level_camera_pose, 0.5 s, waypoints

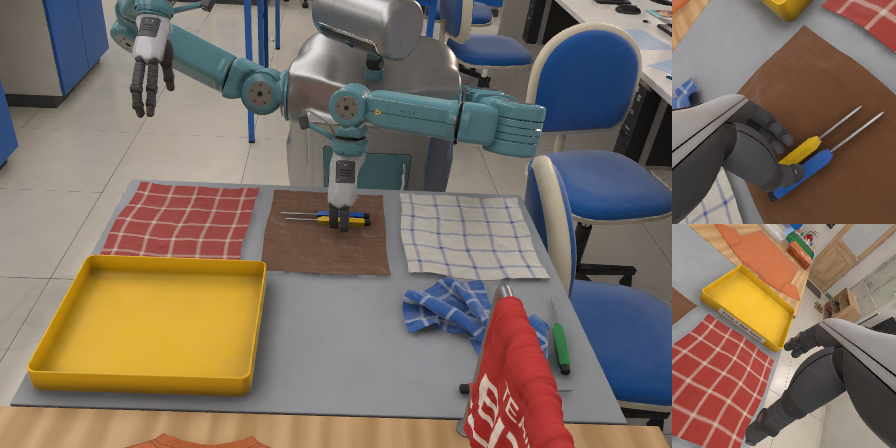R -298 453 1052, 0 100 0, -13 0 -99, 96, tips 15 -12 123, 21 106 124, 4 106 125. L 34 655 1000, 0 91 42, -1 -42 91, 26, tips 15 -26 124, 21 -68 126, 4 -68 126. Base. Camera 685, 3 56 83, 100 -5 0
R426613513500600500487500401096t500500500i500500500m500500500 L509664500500591542499458591026t500500500i500500500m500500500 B500500500

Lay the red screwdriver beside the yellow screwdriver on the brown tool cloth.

L513654487500591542499458591027 B500501500
